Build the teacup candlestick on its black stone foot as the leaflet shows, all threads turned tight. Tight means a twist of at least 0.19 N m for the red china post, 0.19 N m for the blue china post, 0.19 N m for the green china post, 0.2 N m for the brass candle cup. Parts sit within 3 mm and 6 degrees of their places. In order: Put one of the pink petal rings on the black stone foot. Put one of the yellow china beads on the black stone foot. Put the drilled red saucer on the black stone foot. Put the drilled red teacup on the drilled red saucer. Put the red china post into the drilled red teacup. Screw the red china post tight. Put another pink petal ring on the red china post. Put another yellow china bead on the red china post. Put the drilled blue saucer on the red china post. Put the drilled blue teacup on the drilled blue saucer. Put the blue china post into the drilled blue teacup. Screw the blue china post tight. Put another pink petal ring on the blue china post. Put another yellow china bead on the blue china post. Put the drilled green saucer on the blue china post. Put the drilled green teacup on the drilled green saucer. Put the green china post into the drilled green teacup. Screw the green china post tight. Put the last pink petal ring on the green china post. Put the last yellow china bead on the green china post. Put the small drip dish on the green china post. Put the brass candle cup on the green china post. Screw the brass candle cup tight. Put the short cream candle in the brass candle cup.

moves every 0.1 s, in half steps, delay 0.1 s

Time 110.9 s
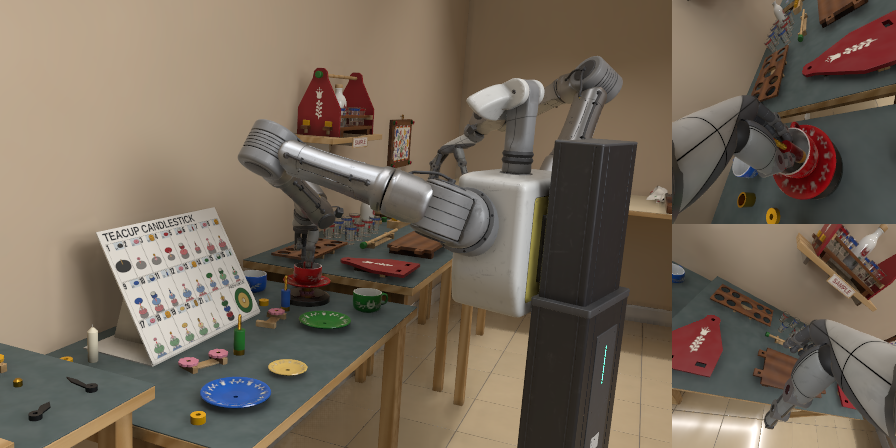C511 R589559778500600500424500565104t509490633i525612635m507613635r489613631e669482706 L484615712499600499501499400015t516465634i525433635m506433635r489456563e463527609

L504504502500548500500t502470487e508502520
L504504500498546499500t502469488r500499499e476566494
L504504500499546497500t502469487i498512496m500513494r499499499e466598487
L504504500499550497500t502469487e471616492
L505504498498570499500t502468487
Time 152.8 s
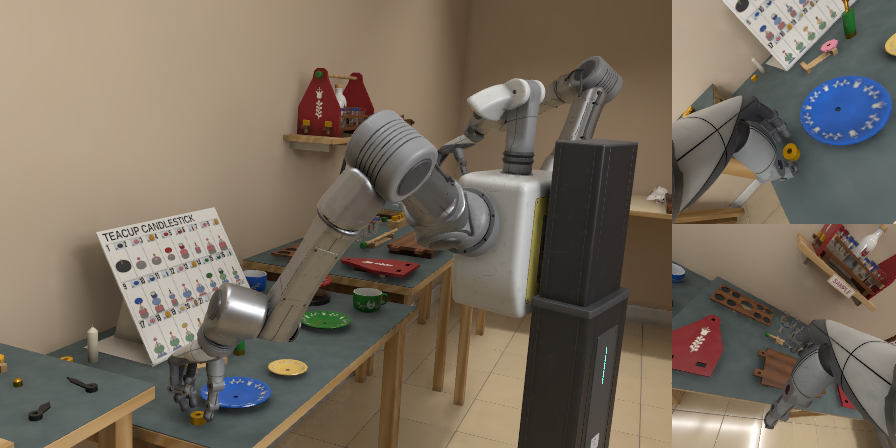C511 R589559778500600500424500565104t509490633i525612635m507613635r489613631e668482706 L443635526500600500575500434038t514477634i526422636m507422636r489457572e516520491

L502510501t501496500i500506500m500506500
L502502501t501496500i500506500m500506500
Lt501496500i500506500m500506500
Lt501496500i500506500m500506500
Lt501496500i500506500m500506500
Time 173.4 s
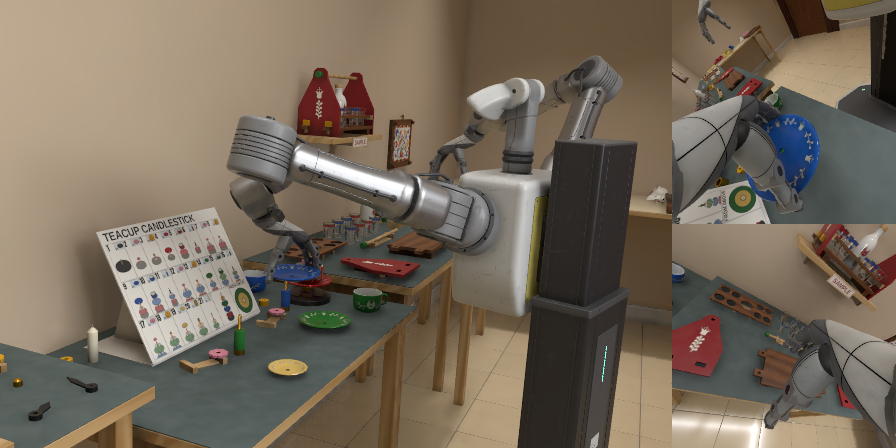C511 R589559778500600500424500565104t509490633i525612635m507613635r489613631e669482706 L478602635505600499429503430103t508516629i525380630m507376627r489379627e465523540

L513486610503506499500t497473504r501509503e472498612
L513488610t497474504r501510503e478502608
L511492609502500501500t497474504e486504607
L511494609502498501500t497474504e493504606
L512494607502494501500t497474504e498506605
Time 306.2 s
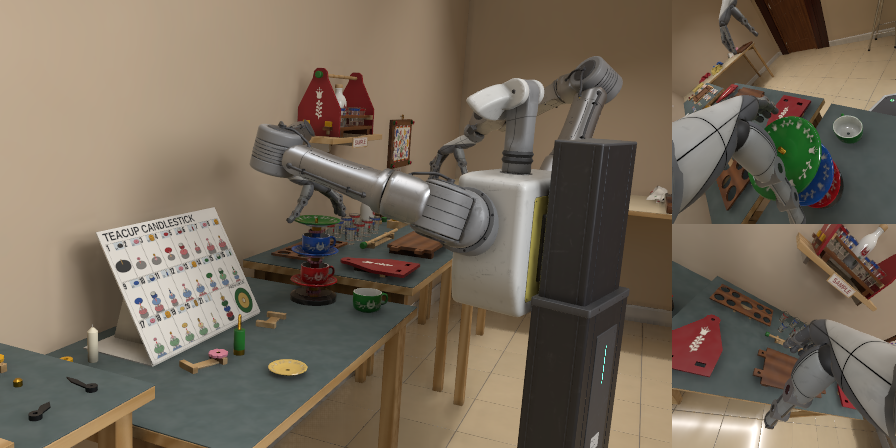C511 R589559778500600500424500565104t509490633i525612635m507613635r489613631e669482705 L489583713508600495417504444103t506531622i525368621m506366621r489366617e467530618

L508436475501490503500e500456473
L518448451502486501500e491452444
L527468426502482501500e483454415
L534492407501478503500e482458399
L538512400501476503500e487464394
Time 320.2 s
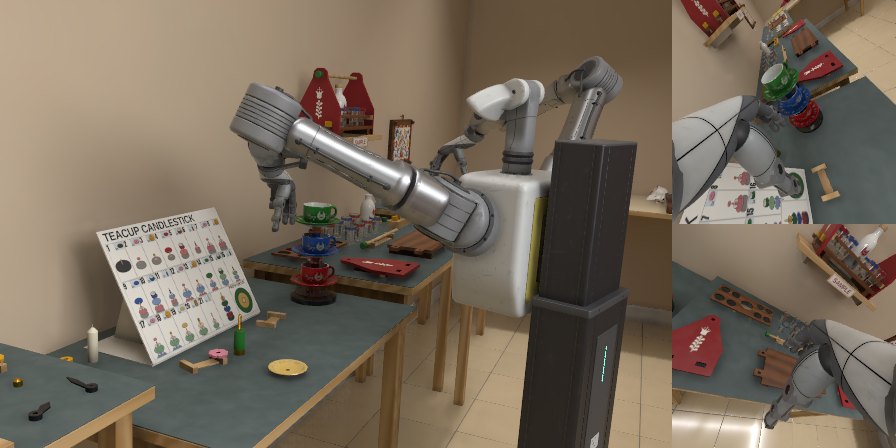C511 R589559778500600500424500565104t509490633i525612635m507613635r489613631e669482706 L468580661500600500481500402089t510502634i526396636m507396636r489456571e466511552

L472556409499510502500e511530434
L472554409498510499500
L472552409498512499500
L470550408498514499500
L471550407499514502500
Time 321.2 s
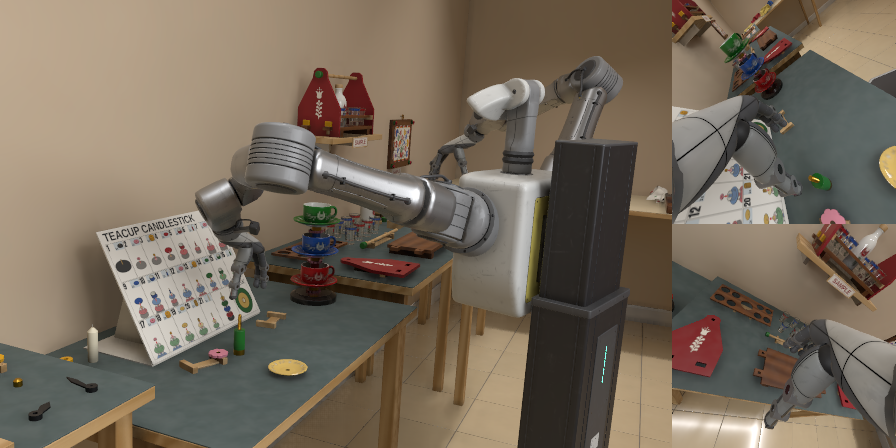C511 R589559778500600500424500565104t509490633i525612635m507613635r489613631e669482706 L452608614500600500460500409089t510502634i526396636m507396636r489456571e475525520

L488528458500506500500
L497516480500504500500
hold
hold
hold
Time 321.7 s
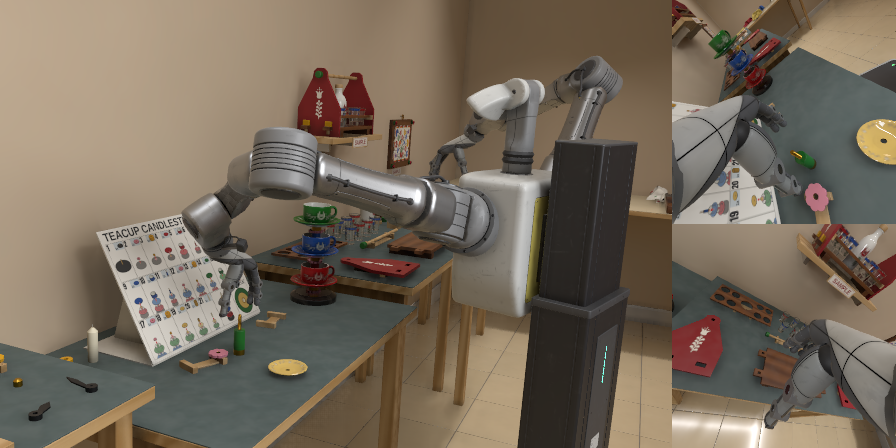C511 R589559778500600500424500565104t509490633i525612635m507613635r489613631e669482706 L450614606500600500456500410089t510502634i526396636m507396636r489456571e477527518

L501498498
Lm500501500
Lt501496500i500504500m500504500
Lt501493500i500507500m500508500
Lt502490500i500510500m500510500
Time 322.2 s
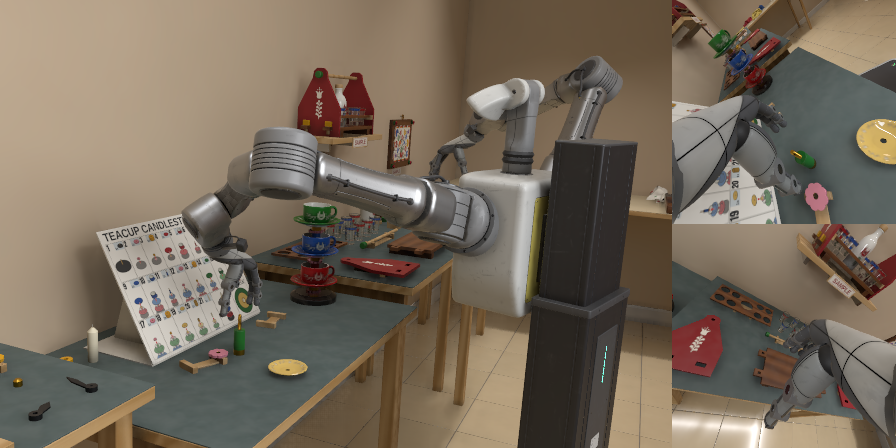C511 R589559778500600500424500565104t509490633i525612635m507613635r489613631e669482706 L450614606500600500456500410085t510500634i526398636m507399636r489456571e477527518

Lt502490500i500510500m500511500
Lt502489500i500511500m500511500
Lt502489500i500511500m500506500
Lt501497500i500504500m500505500
Lt500497500i500504500m500504500
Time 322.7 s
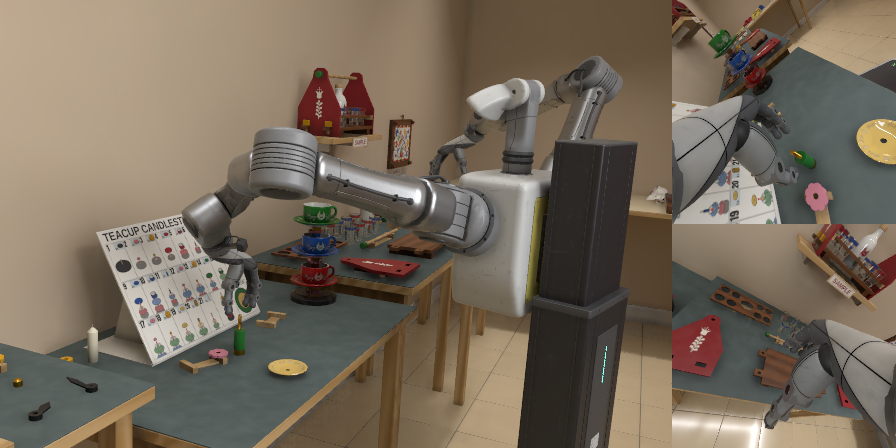C511 R589559778500600500424500565104t509490633i525612635m507613635r489613631e669482706 L450614606500600500456500410053t513484634i526415636m507413636r489456571e477527518

Lt499500500m500501500
Lt501488499i499508499m500506499r500500499
L502498501t500499500i500501500m500501500r500500501
L504498502t500499500i500499500
Lt499504500r500500501
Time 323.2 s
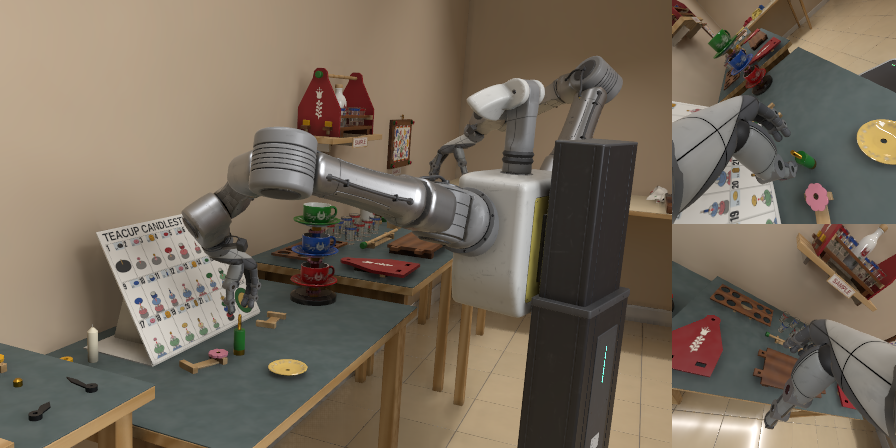C511 R589559778500600500424500565104t509490633i525612635m507613635r489613631e669482706 L450614606500600500456500410043t514479634i526420635m507418635r489456571e477527518

hold
hold
L501514498t500497500i500503500m500503500
L501530498t501495500i500505500m500505500e488502514
L501544498i500505500m500505500
L500546500t501496500i500505500m500505500
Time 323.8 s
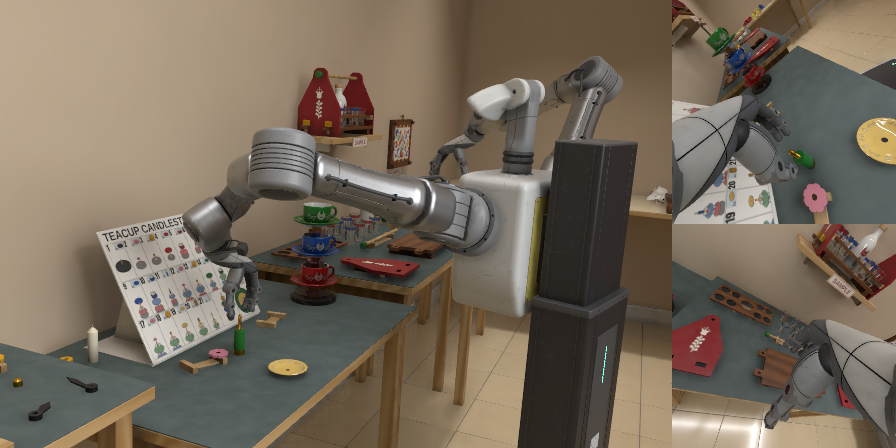C511 R589559778500600500424500565104t509490633i525612635m507613635r489613631e669482706 L450617606500600500456500410043t514479634i526420636m507420636r489456572e476527519

L501546498t500497500i500505500m500505500
L501538498t500497501i500505500m500505500
L501520498t500497501i500505500m500506500
L503506499t501496500i500505500m500506500
Lt501494500i500505500m500506500
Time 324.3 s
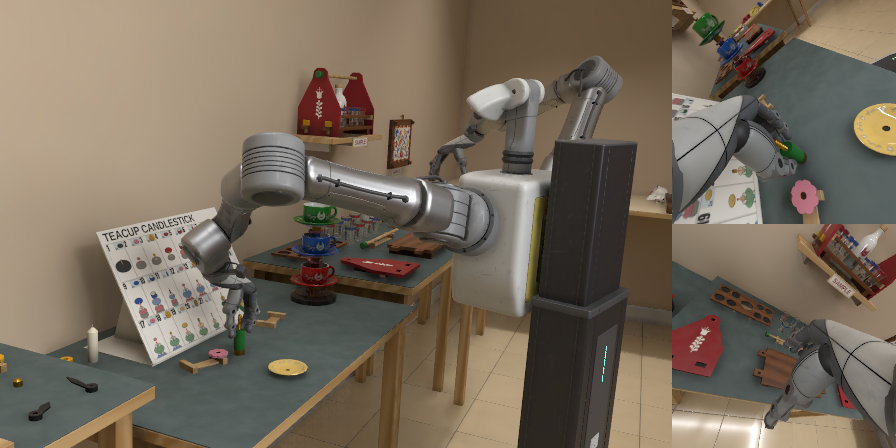C511 R589559778500600500424500565104t509490633i525612635m507613635r489613631e669482706 L450627606500600500456500410030t514474635i526428636m507428636r489456572e473530522

Lt501494500i500506500m500506500
Lt501495500i500506500m500506500
Lt500500499i500506500m500501500
Lt501493498i499503499m500504498r500500499
Lt502479494i498507497m499509495r500500497
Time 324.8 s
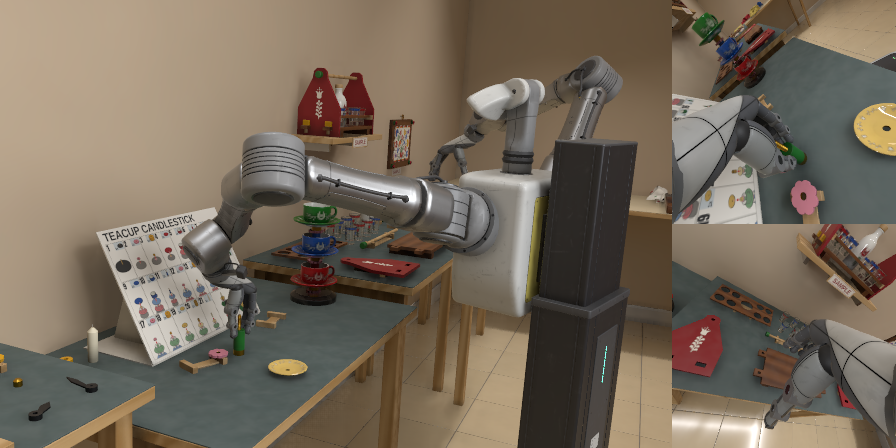C511 R589559778500600500424500565104t509490633i525612635m507613635r489613631e669482706 L450627606500600500456500410019t515470635i526435636m507434636r489456572e473530522

Lt504468489i497512495m499514493
Lt503475492i498510496m499511495r500500497
Lt502476492m499512495r500500497
Lt502477492i499511496r500500497
Lt502477492r500500497
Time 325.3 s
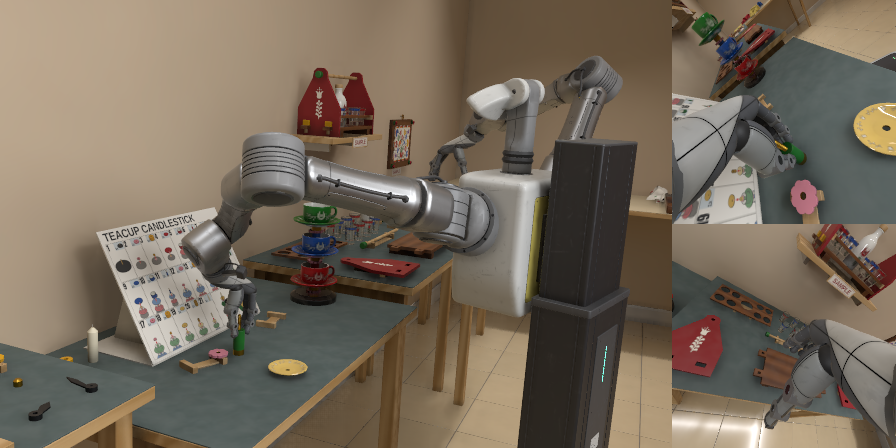C511 R589559778500600500424500565104t509490633i525612635m507613635r489613631e669482706 L450627606500600500456500410016t516467634i525435635m506434635r489456568e473530522

Lt502477492r500500497
L500494500t502477492r500499497
L502480501500496500500t502477492r500499497
L502460505500490500500t502477492r500499497
L503440524500480500500t501477492r500499498
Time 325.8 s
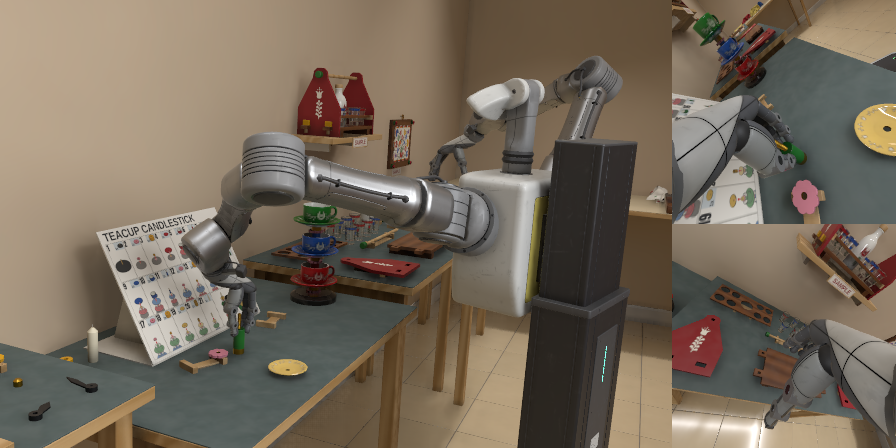C511 R589559778500600500424500565104t509490633i525612635m507613635r489613631e669482706 L450626607500600500456500410016t516467634i526435635m506434636r489455563e473530522

L504428545500472500500t502476492i497512496
L502424566500466500500t502473490i497513495m500514493r500498499
L502426580500464500500t502470488i497515494m500516492e492476525
L504432589502464501500t503468487i497516494
L506436593502464501500t503468487
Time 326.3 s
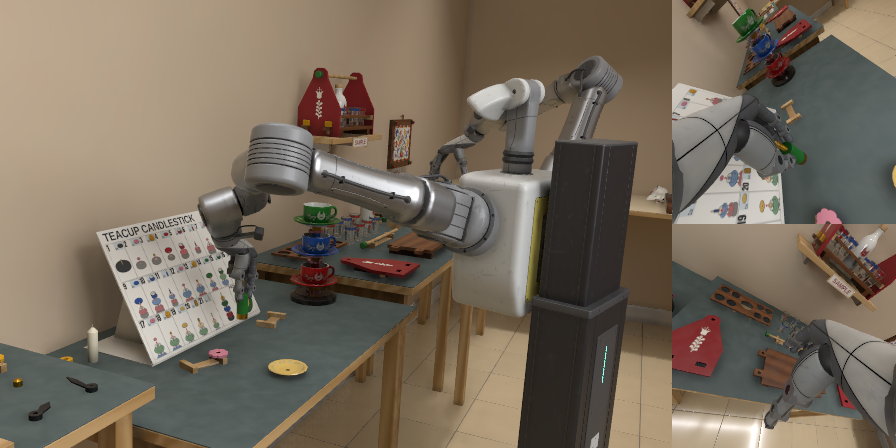C511 R589559778500600500424500565104t509490633i525612635m507613635r489613631e669482706 L450609620500600499481499402016t516467634i526435635m507434635r489453560e475525522

L509440592502464501500t502468487
L510440590502464501500t502469487
L514438590502464501500t502469487
L517438590502464501500t502469487
L522438590502464501500t502469487
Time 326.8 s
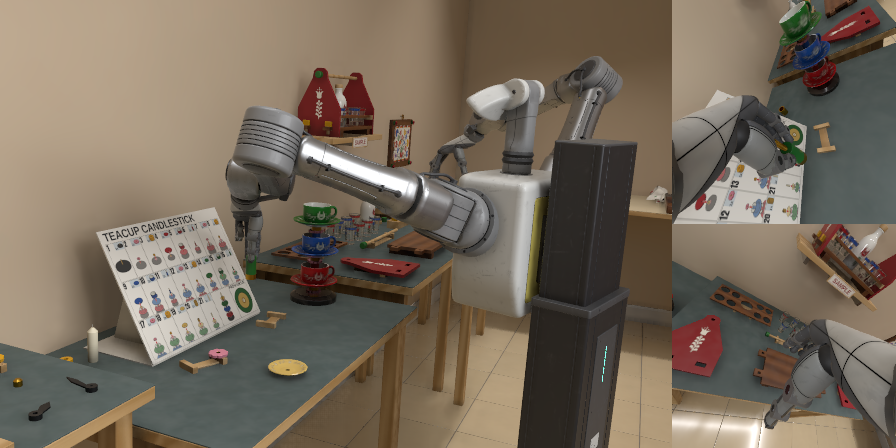C511 R589559778500600500424500565104t509490633i525612635m507613635r489613631e669482706 L452593644500600499513499401016t516467634i526435635m507434635r489453560e469519535

L524438589503464499500t502469488e482468583
L527438588503464499500t502469488
L532438586500464500500t502469488
L536438584500464500500t502469488
L539438583502464501500t502469488
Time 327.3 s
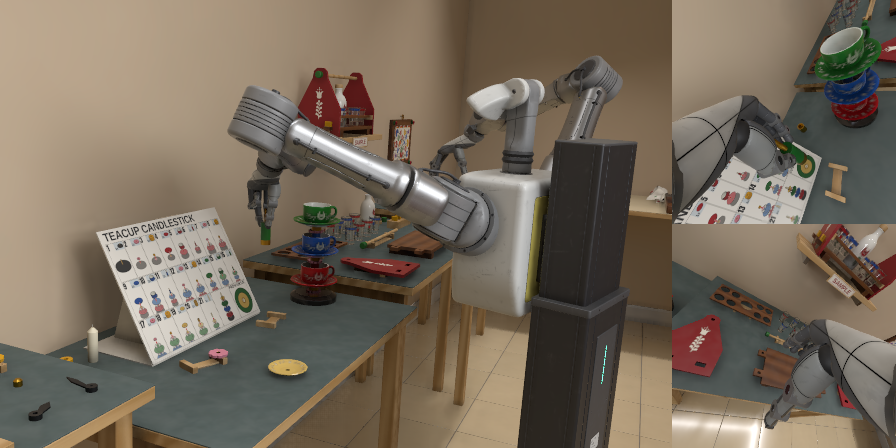C511 R589559778500600500424500565104t509490633i525612635m507613635r489613631e669482706 L458577668500600499544499410016t516467634i526435635m507434635r489453560e465511557

L541438582502464501500t502469488e517452603
L547438580502464501500t502469488e529448607
L550438577499466502500t502469488e536450606
L551438576499466502500t502469488e544454608
L554440575500464500500t502469488e551456607
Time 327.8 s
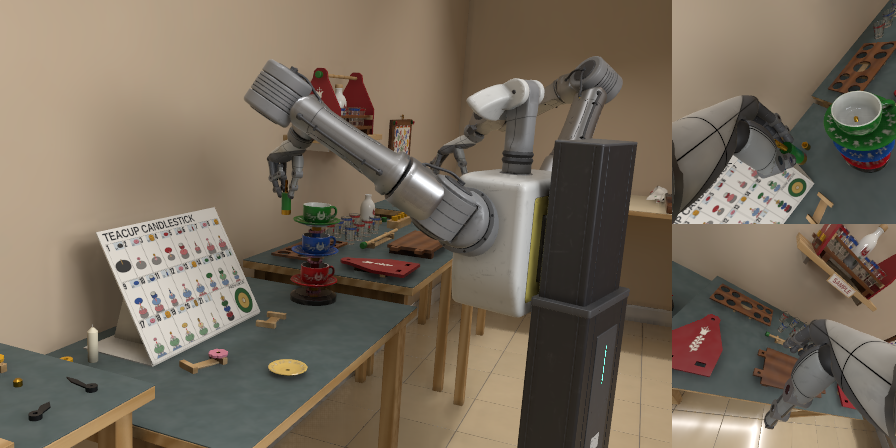C511 R589559778500600500424500565104t509490633i525612635m507613635r489613631e669482705 L470561690500600500571499429016t516467634i526435635m507434635r489453560e470499584

L556444571502464501500t502469488e559460604
L552456565501464503500t502469488e560468598
L548472556501466503500t502469488e557480590
L536490543500470500500t502469488e548490574
L525504531500474500500t502469488
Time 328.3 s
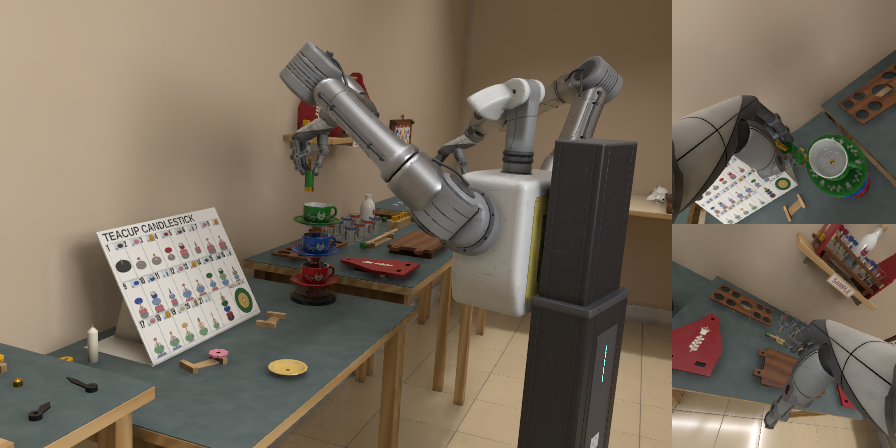C511 R590559778500600500424500565104t509490633i525612635m507613635r489613631e669482705 L483549709500600500590500456016t516467634i526435635m507434635r489453560e485489609

L517518520502476501500t502469488
L513532514502478501500t502469488
L507556508502482501500t502469488
L505572503500484500500t501469488
L503566499t501469488
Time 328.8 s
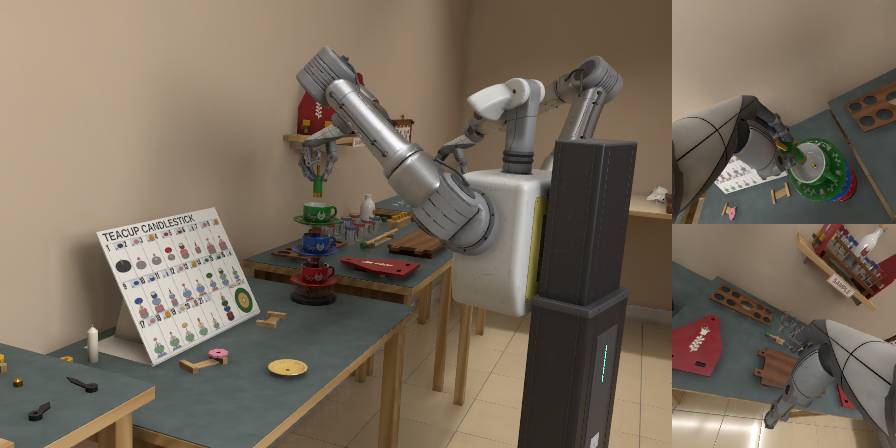C511 R589559778500600500424500565104t509490633i525612635m507613635r489613631e669482705 L488556715500600500597500476016t516467634i526435635m507434635r489453560e491491622

L502546496t501469488e498518517
L500522496t501469488
Lt501469488
Lt501469488
Lt501469488
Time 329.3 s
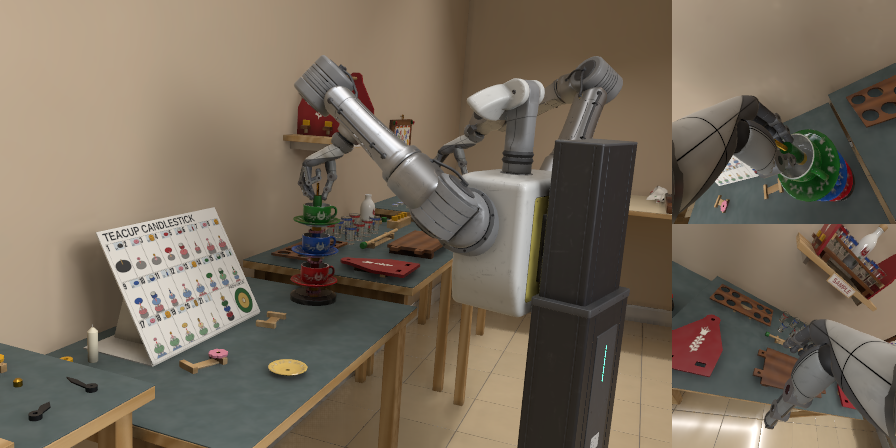C511 R589559778500600500424500565104t509490633i525612635m507613635r489613631e669482705 L488567715500600500598500480016t516467634i526435635m507434635r489453560e491495625

Lt501469488
Lt501469488
Lt501469488
L500498496t501469488
Lt501469488
Lt501469488
Lt501469488
L500496496t501469488
L500498496t501469488
Lt501469488
L499502497t501469488
L499506497t501469488
L501508498t501469488
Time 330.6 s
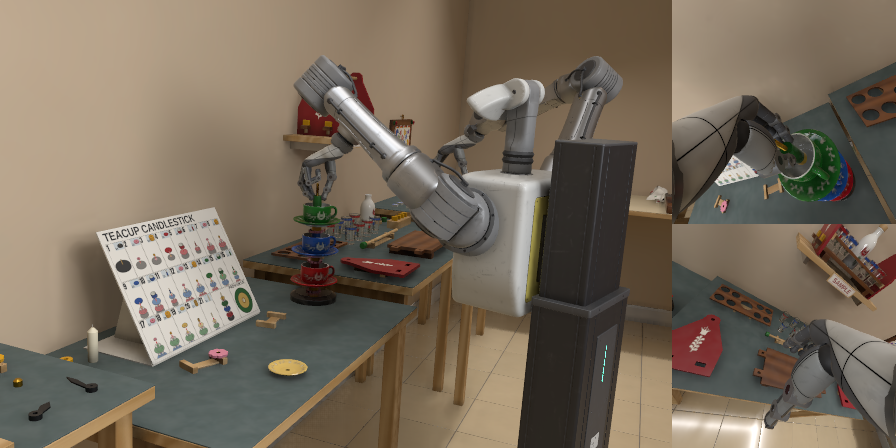C511 R589559778500600500424500565104t509490633i525612635m507613635r489613631e669482705 L488568715500600500598500480016t516467634i526435635m507434635r489453560e490495625

L502506496t501469488
L502506496t501469488
L499506497t501469488
L499504497t500469488
Lt500469488
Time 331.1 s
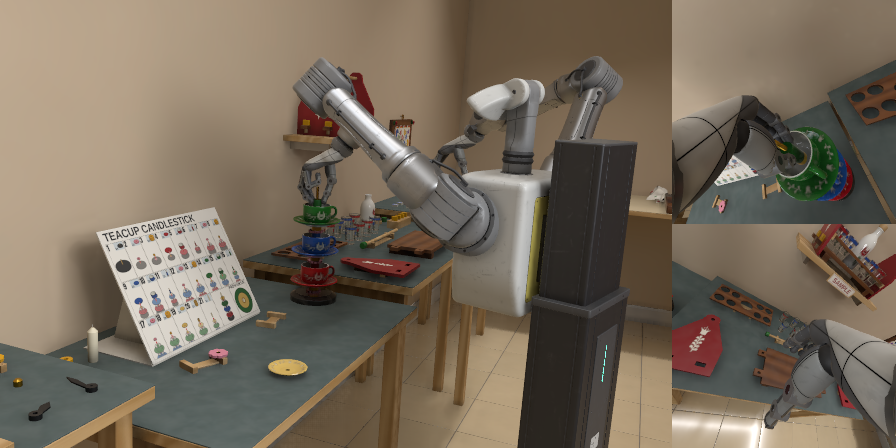C511 R589559778500600500424500565104t509490633i525612635m507613635r489613631e669482705 L488570715500600500598500480016t516467634i526435635m507434635r489453560e490496625

Lt500468487
Lt500468487
Lt500468487
L500498496500512500500t500468487
L500498496500534500500t500469487m499515493
L499498497500560500500t500469487
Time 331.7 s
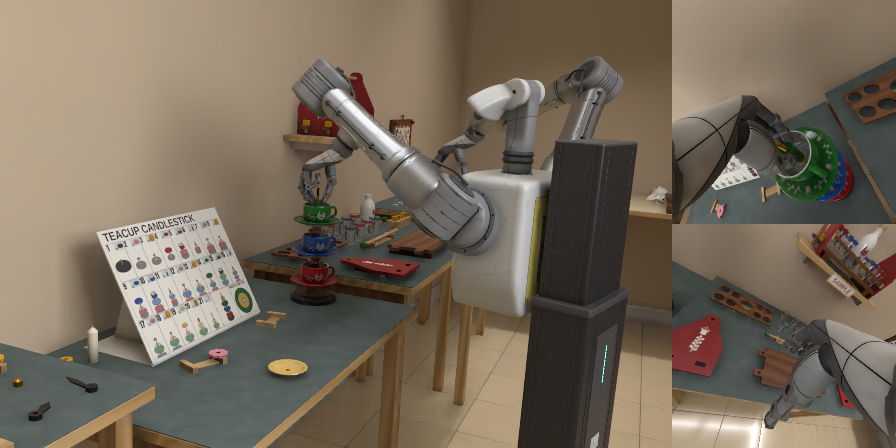C511 R590559778500600500424500565104t509490633i525612635m507613635r489613631e669482705 L488570715500600500597500474016t516467634i526435635m507434635r489453560e489496625

L499498497500582500500t500469488e445518440
L500500496501596498500t500469488
L500500496501600498500t500468488e442534434
L500502496501602498500t500469488
L502504496501602498500t500469488
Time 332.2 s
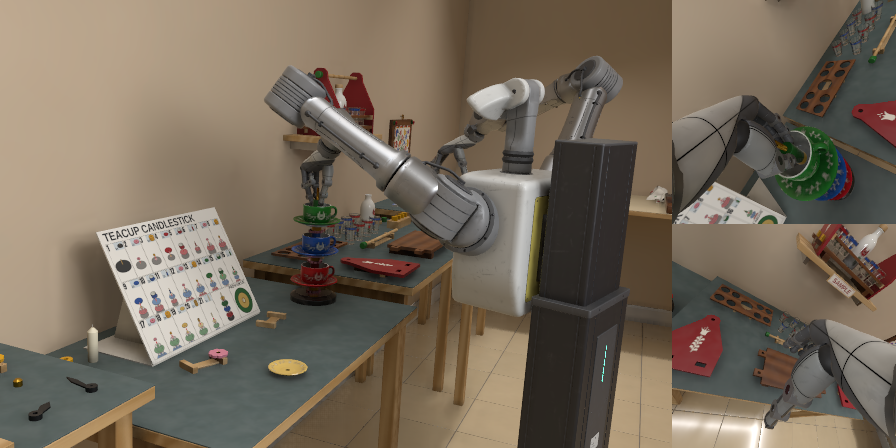C511 R589559778500600500424500565104t509490633i525612635m507613635r489613631e669482705 L488571715500600499550499413016t516467634i526435635m507434635r489453560e476501610

L502504496501600498500t500469488
L502506496501598498500t500469488e462570494
L500506496501598498500t500469488
L500506496501600498500t500468487
L502506496499602497500t500469488
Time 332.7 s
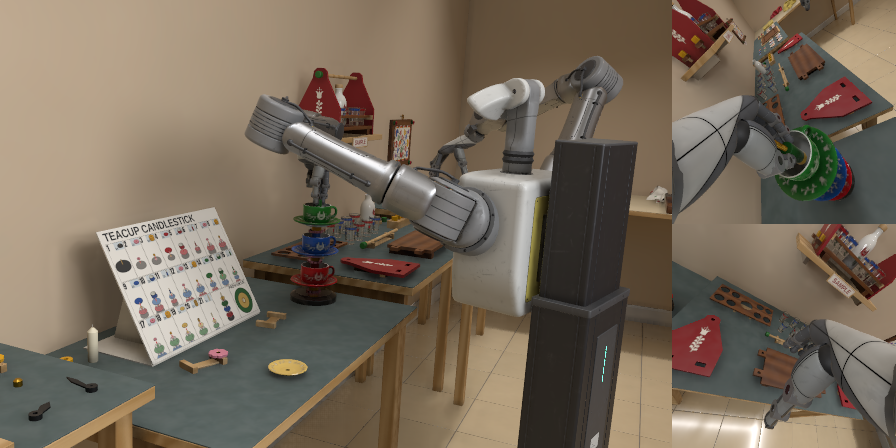C511 R589559778500600500424500565104t509490633i525612635m507613635r489613631e669482706 L488571715499600500463500407016t516467634i526435635m508434635r489453560e466515605

L502506496499602497500t500469488
L502506496498602499500t500469487
L502506496498602499500t500469487
L502506496498602499500t500469488e565520610
L500506496498602499500t500469488e584500613
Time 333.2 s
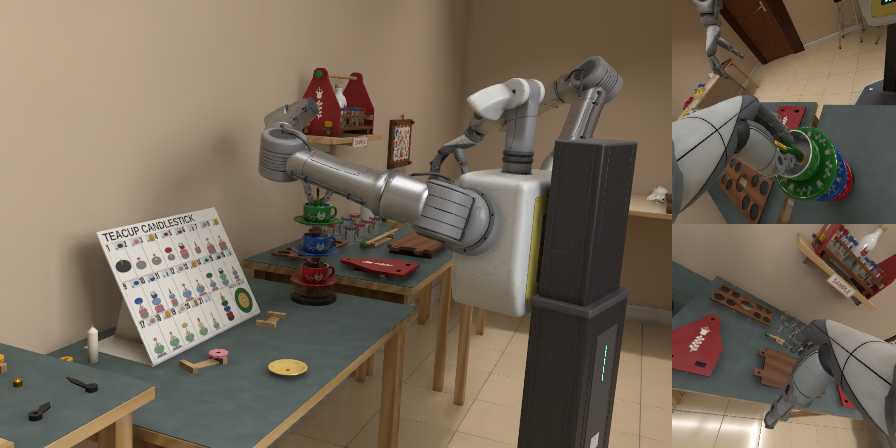C511 R589559778500600500424500565104t509490633i525612635m507613635r489613631e669482706 L489571715500600501404500472016t516467634i526436635m507435635r489453560e469532624

L503506495498584499500t500469488
L503506495497546501500t500469488
Lt500468487
Lt500468487
Lt500468487
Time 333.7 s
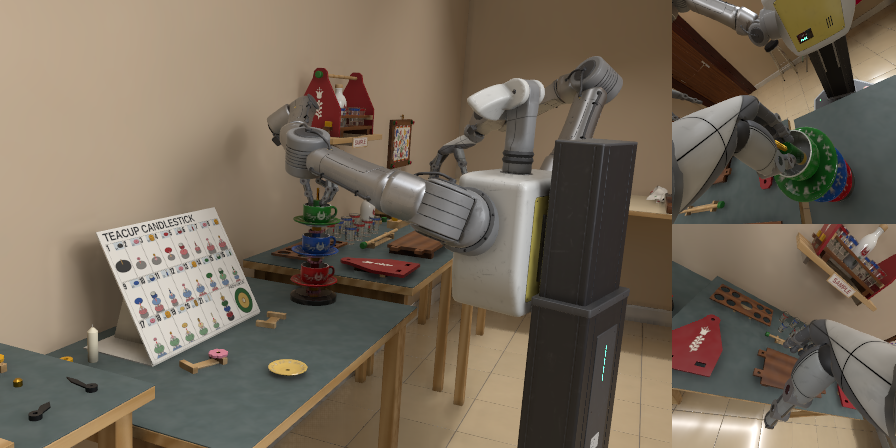C511 R589559778500600500424500565104t509490633i525612635m507613635r489613631e669482705 L489571715500600500402500519016t516467634i526436635m507435635r489453560e482532640

Lt499482495i499508497m499508497
L502502496t500498500i500501500m500501500
L502500496500494500500t500501500i500499500m500499500
L502500496500482500500
L500502496500460500500t500500499i500499500m500499500
L500500496500430500500i500499500m500499500e444492429
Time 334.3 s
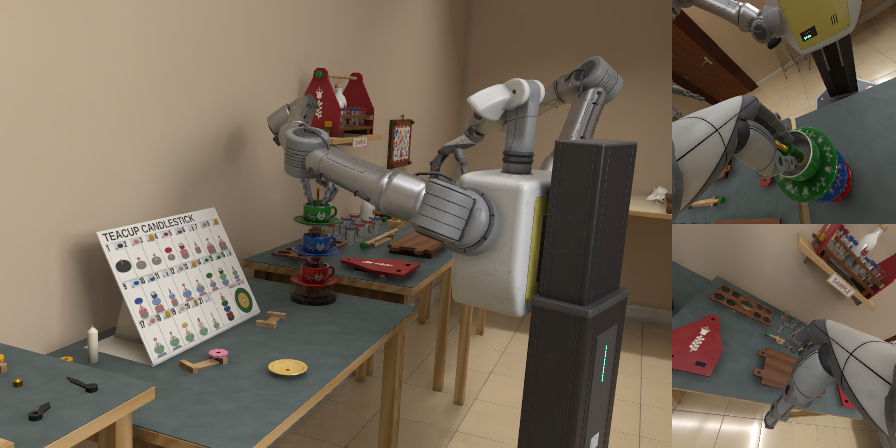C511 R589559778500600500424500565104t509490633i525612635m507613635r489613631e669482705 L489571715500600500401500514020t515470634i526435635m507433635r489453560e481532639

L500498496503406499500t500503500i500495500m500495500
L500496496503398499500t499504500i499492500m500493500r500502505
L500498496503396499500t500503501r500503507e456464401
L502498496503396499500t500499500i500497500m500498500r500503507
L502496496503396499500t500498500r500501506e494426425
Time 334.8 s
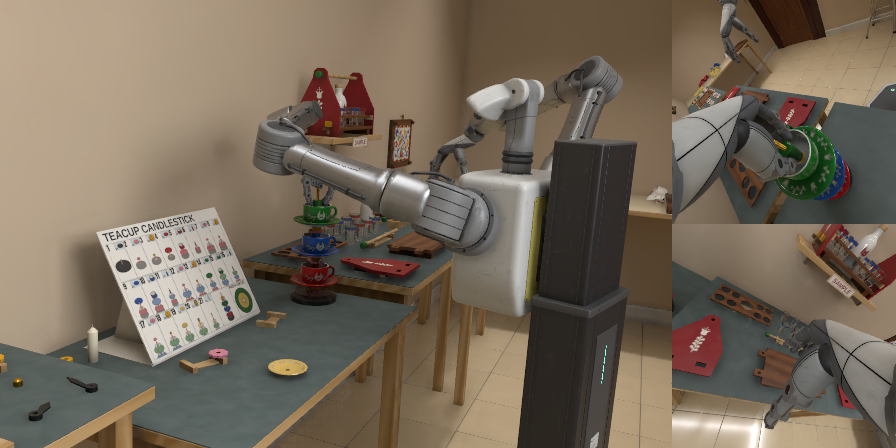C511 R589559778500600500424500565104t509490633i525612635m507613635r489613631e669482705 L488571715499600499421498439030t515474634i525427635m507427635r489455564e467527616

L502496496503398499500
L502496496504402500500r500500503e537396467
L502498496504406500500
L502496496503408499500
L499498497502406501500e547446526
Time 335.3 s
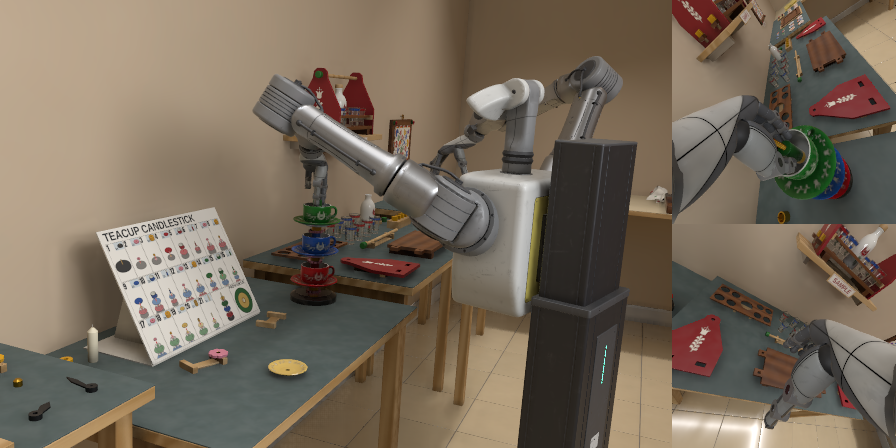C511 R590559778500600500424500565104t509490633i525612635m507613635r489613631e669482706 L489571715500600499499499400029t515472634i526427635m507427635r489456571e472504604

L499498497501400503500
L501496498501396503500
L501496498501396503500e567466575
L499498497501396503500
L501496498499396502500
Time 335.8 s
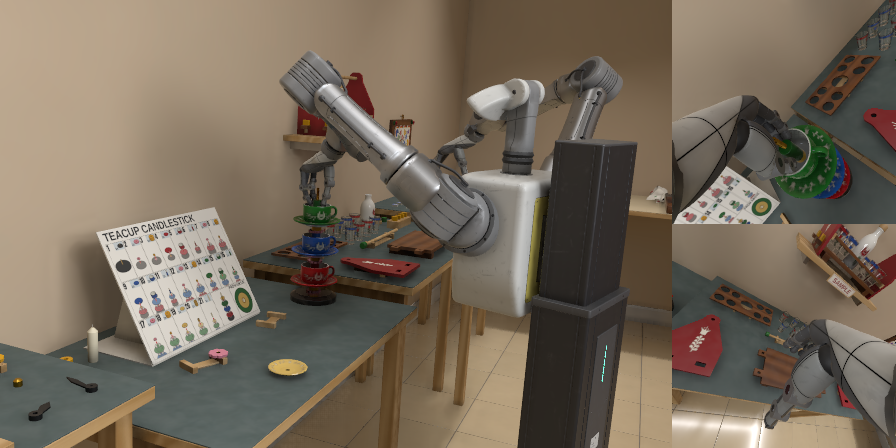C511 R589559778500600500424500565104t509490633i525612635m507613635r489613631e669482705 L488571715501600500578499437029t515472634i526427635m507427635r489456571e485492615

L499498497498396504500e580500590
L501496498498396504500
L502498496499396502500e578522589
L504498497497402501500
L504496497497438501500e548526556
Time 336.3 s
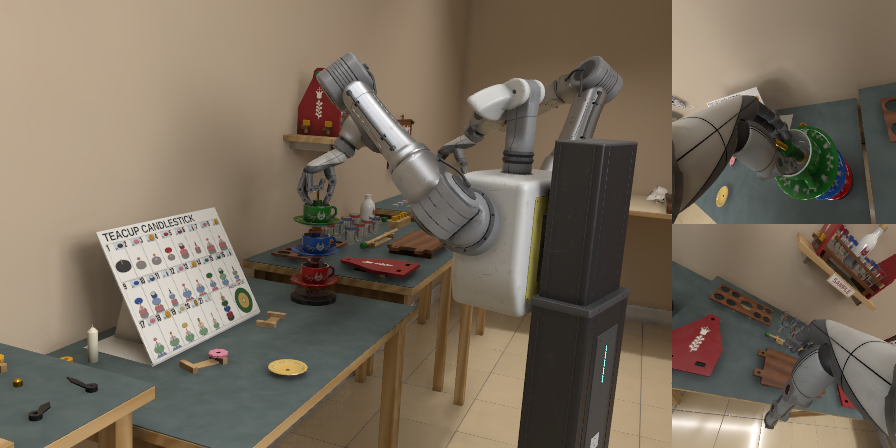C511 R589559778500600500424500565104t509490633i525612635m507613635r489613631e669482705 L488571715501600501596499526029t515472634i526427635m507427635r489456571e504492636

L502498496497476501500
L501496494499496502500
hold
hold
L500496500t500499500i500502500m499502500
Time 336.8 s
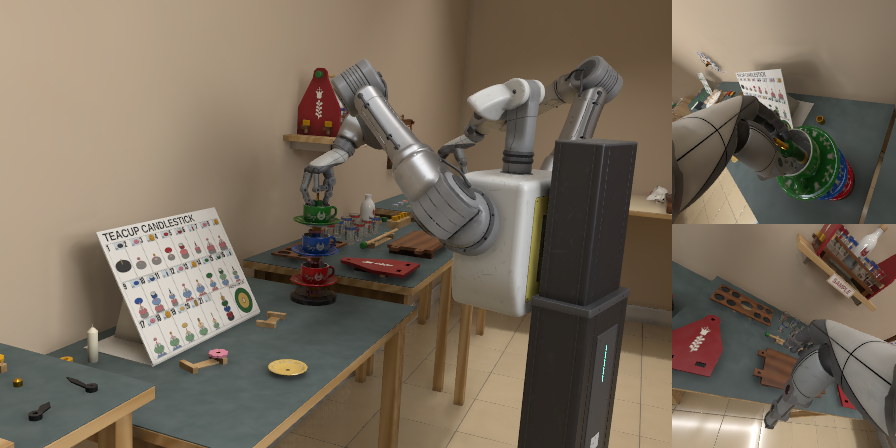C511 R589559778500600500424500565104t509490633i525612635m507613635r489613631e669482705 L489571714500600500586500552029t515472634i526427635m507427635r489456571e510494642

L499494502500502500500t501495500i500505500m499506500
L498494499500508500500t501492500i500508500m500509500
L499496497500522500500i500505500m500505500
L499498497502554501500t500501500i500506500m500501500
L499502497502584501500t501493498i499503499m500504498
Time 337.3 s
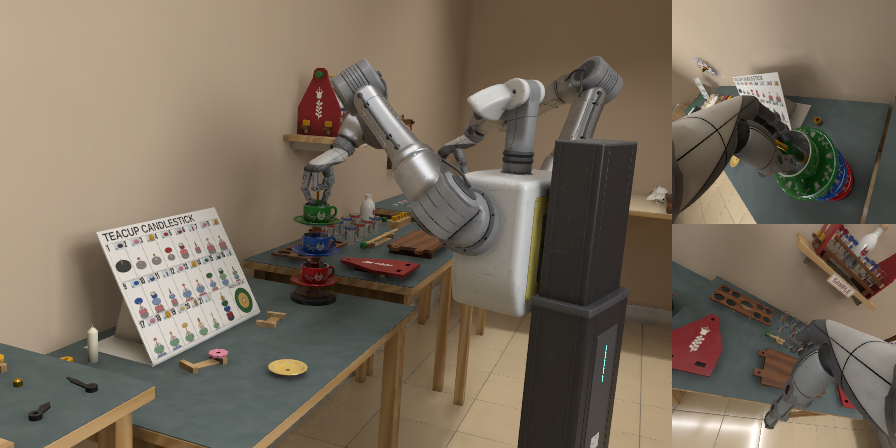C511 R589559778500600500424500565104t509490633i525612635m507613635r489613631e669482705 L488570715500600499589500545019t515468635i526433636m507433636r489456571e509494641

L500502496501600498500t502480494i498508497m500510496r500500497e442476430
L502502496501604498500t504468488i497512495m499515493
L501504498501606498500t504467487i498514495m499515493r500500497
L499504497501606498500t504467487i498515495m499516493r500500497e421516421
L499504497501604498500t503468487r500500497
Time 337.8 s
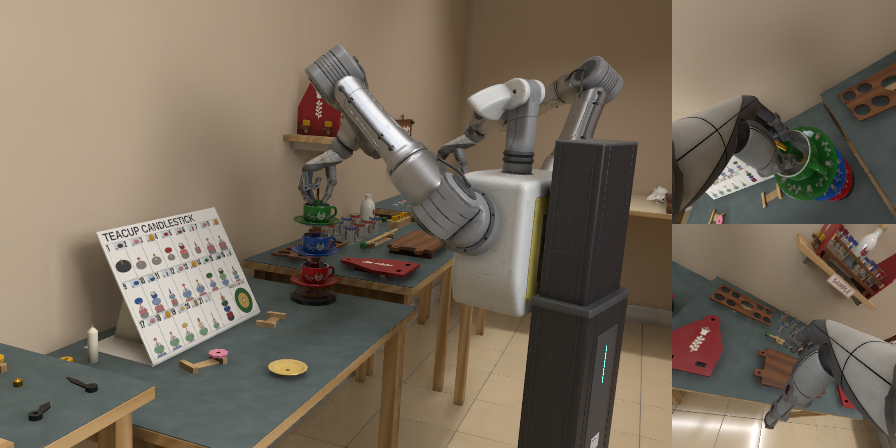C511 R590559778500600500424500565104t509490633i525612635m507613635r489613631e669482705 L488571715500600499592500461016t516466634i525434635m506434635r489456568e493489622

L499504497501604498500t503468487r500500497
L499504497501602498500t503468487r500499497e437540443
L499504497501600498500t503468487r500499497
L501504498501598498500t503468487r500499497
L500504500502594496500t503468487r500499497e434602489
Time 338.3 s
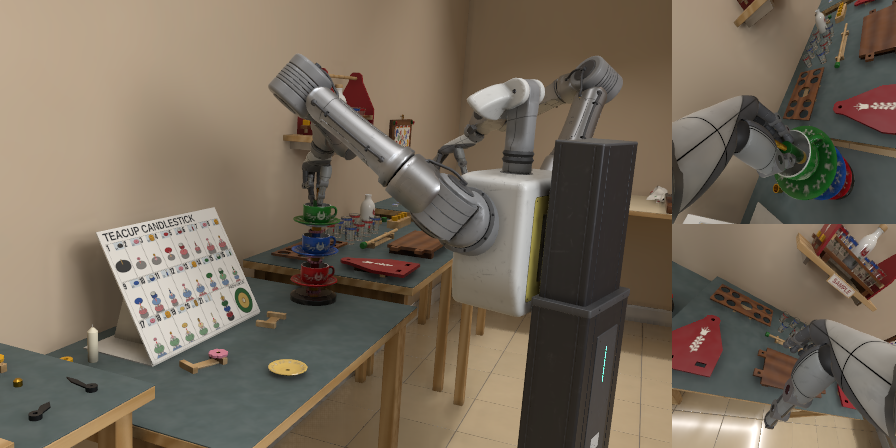C511 R589559778500600500424500565104t509490633i525612635m507613635r489613631e669482706 L489571715499600499524499403015t516466634i526435635m506434635r489455563e477497606

L500504500501594498500t503468487e427646507
L499504497499600497500t503468487r500499499
L499504497499604497500t503468487
L501504498499606497500t503468487
L501504498499606497500t503468487
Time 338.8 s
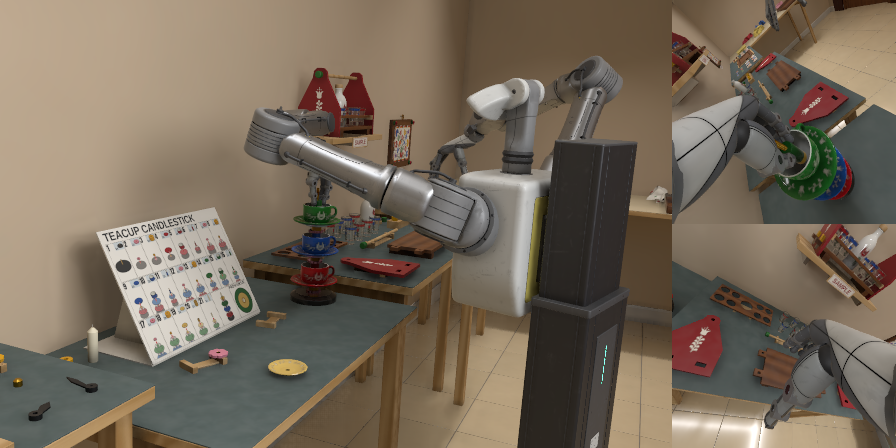C511 R589559778500600500424500565104t509490633i525612635m507613635r489613631e669482706 L488571715499600500440499420015t516466634i526435635m506434635r489454561e465524610

L501504498499606497500t503468487
L501504498498606499500t503468487e571516620
L503504499497606501500t503468487
L504504497497580501500t503468487i497515494
L504504497496538498500t503468487
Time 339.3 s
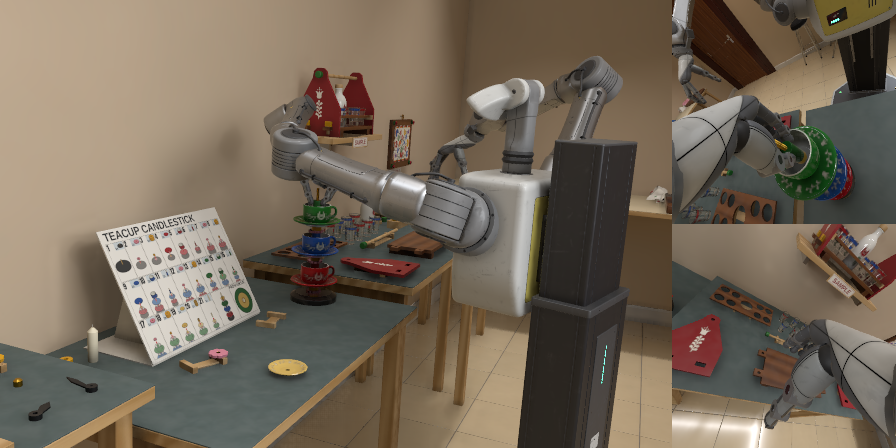C511 R589559778500600500424500565104t509490633i525612635m507613635r489613631e669482705 L488571715500600501400500504015t516466634i526435635m506434635r489454561e478533636

Lt503468487
Lt503468487
Lt502470488i497514495m500515493
L504502497t501485495i499507498m500507497
L504500497500498500500t500499500i501500500m499500500e504494505
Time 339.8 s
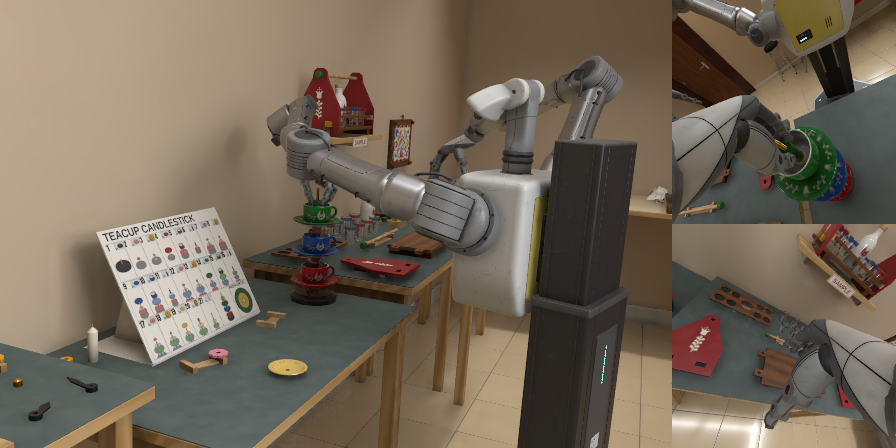C511 R589559778500600500424500565104t509490633i525612635m507613635r489613631e669482705 L488571715500600500402500520015t516466634i526435635m507434635r489454561e483533641

L504498497500490500500t500501500i500499500m499500500
L502498496500480500500m500499500
L501500498500456500500i499499500m500499500
L501498498500424500500t500500499i500498500m500498500e440498424
L500498496501402498500t499504500i500494500m500495500r500500501
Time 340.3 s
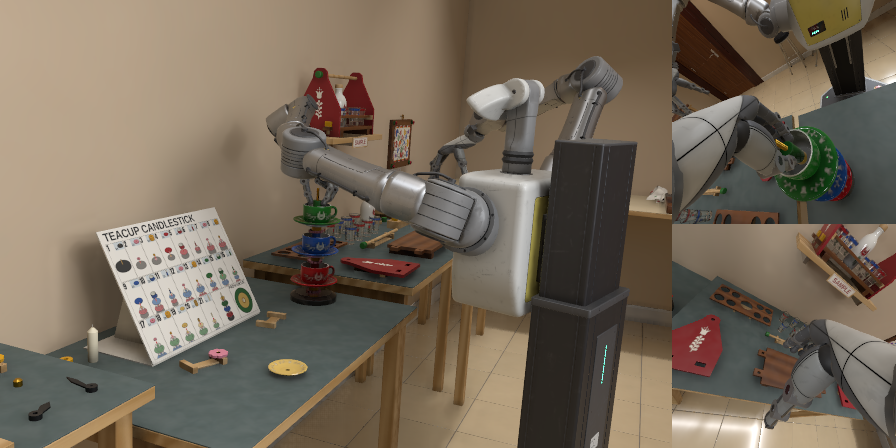C511 R589559778500600500424500565104t509490633i525612635m507613635r489613631e669482705 L488571716499600500400499503020t515469634i526433636m506433636r489454561e479532636

L501498494503396499500i499494500m500495500r500502505e441470396
L501498494503396499500i499496500r500503507
L502496496503396499500t500501500r500502507
L502498496503398499500t500499500r500500505e497426431
L501498498503400499500m501500500r500500504
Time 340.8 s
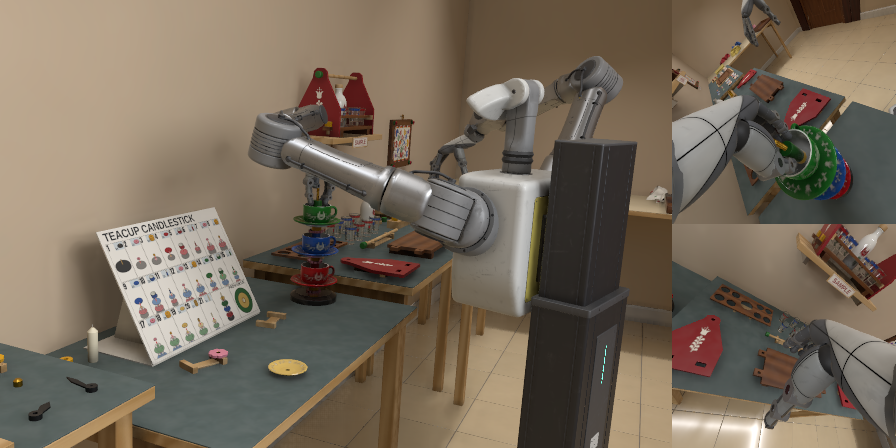C511 R590559778500600500424500565104t509490633i525612635m507613635r489613631e669482705 L488571715499600499436498423029t515473634i525427636m506427636r489457567e466523611

L502496496503402499500e541394474
L502496496504406500500
L502496496504406502500
L499500497502402501500
L498500499502398501500e553458550
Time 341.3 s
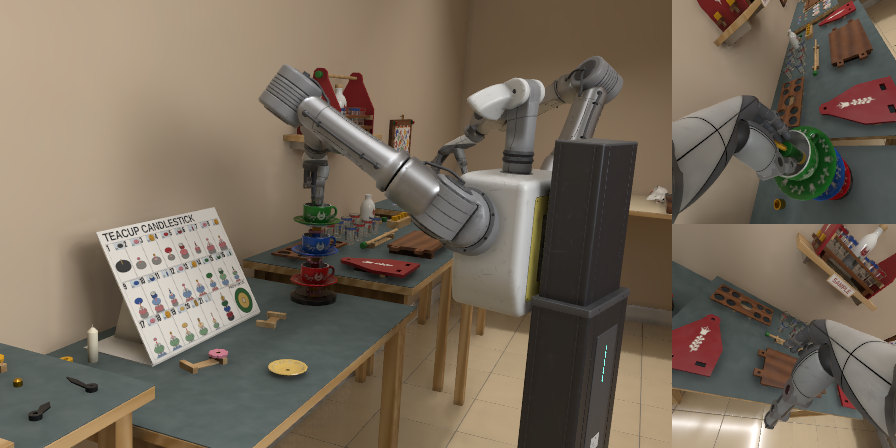C511 R590559778500600500424500565104t509490633i525612635m507613635r489613631e669482706 L489571715500600499519499402028t515472634i525427636m507427636r489457571e475500605

L498498499501396503500
L501496498501396503500e574466576
L501496498499396502500
L499496497499394502500
L499496497498394504500e580502590
